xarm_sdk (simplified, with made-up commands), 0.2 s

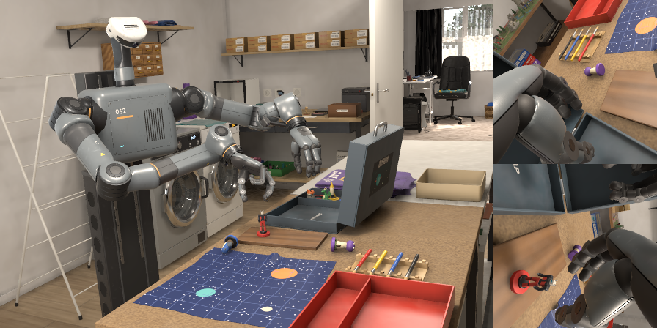R 520 122 129, 45 -37 -81, 67 74 3, 46, tips 16 15 124, 26 78 125, 6 78 125, -13 40 67. L 562 289 184, 1 1 -100, -99 17 0, 44, tips 16 -16 124, 26 -77 125, 6 -77 124, -13 -40 67. Base. Camera 1761 -885 546, -77 61 -19, 63 78 -5
right.set_servo_cartesian([520.0, 121.9, 129.2, 177.5, 35.5, 136.3])
right.set_gripper_position(409)
right.move_thumb(16.3, 15.5, 124.2)
right.move_index(26.4, 78.0, 124.8)
right.move_middle(5.6, 78.3, 125.1)
right.move_ring(-13.1, 40.4, 66.8)
left.set_servo_cartesian([562.1, 289.1, 184.2, -179.8, 0.8, -99.8])
left.set_gripper_position(393)
left.move_thumb(16.3, -16.1, 123.6)
left.move_index(26.3, -77.3, 124.6)
left.move_middle(5.6, -76.6, 124.1)
left.move_ring(-13.1, -40.2, 66.6)
base.move(0.0, 0.0, 0.0)

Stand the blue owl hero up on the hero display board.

right.set_servo_cartesian([525.6, 100.9, 126.9, 176.4, 26.3, 134.3])
right.set_gripper_position(412)
right.move_thumb(16.3, 15.0, 124.2)
right.move_index(25.9, 78.2, 124.8)
right.move_middle(5.6, 78.5, 125.0)
right.move_ring(-13.1, 40.4, 67.0)
left.set_servo_cartesian([562.0, 289.5, 184.1, -179.8, 0.8, -99.8])
left.move_thumb(16.5, -16.2, 123.6)
left.move_index(26.3, -78.1, 124.6)
left.move_middle(5.6, -76.7, 124.1)
left.move_ring(-13.3, -40.1, 66.0)
